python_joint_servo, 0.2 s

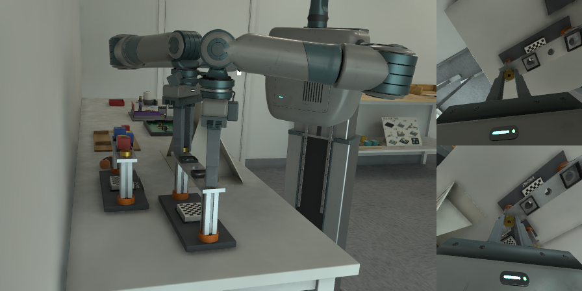R joints 88 32 -83 110 -89 96 -21, 561 -121 150, 0 0 -100, 99 14 0, 27. L joints 90 18 -85 74 -91 95 0, 709 79 152, 0 0 -100, -83 -56 0, 27. Torso joints 688. Base. Camera 1401 563 427, -80 -55 -24, -57 82 5
right.servo_j([1.544, 0.564, -1.456, 1.912, -1.559, 1.671, -0.362])
right.gripper.move(0.027)
left.servo_j([1.572, 0.308, -1.482, 1.283, -1.597, 1.655, -0.004])
left.gripper.move(0.027)
torso.move(0.688)
base.move(0.000, 0.000, 0.000)

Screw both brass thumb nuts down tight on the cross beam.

right.servo_j([1.546, 0.565, -1.458, 1.918, -1.564, 1.674, -0.271])
right.gripper.move(0.016)
left.servo_j([1.572, 0.306, -1.483, 1.283, -1.599, 1.656, 0.098])
left.gripper.move(0.016)
